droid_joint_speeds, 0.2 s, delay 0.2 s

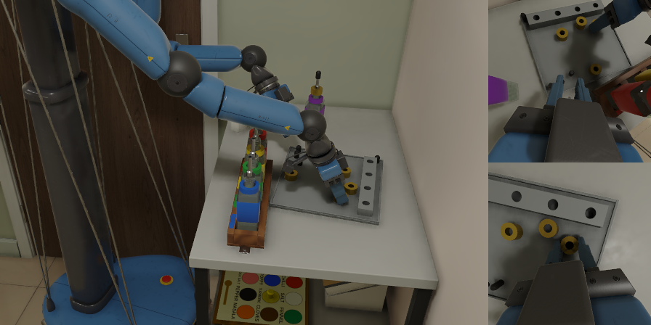R joints -22 36 37 3 -48 -7, 661 29 28, 37 20 -91, 47 -88 0, 33. L joints 6 -13 109 23 -60 -35, 490 183 97, 61 -27 -74, -41 -91 0, 26. Torso joints 825. Base. Camera 771 -1067 807, -26 80 -54, 94 33 2

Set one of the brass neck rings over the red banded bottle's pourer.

[-0.01, -0.27, 1.09, 0.01, -0.83, -0.05, 0.78, 0.00, 0.00, -0.01, 0.00, 0.00, 0.00, 0.73, 0.000, 0.000, 0.000, 0.00]
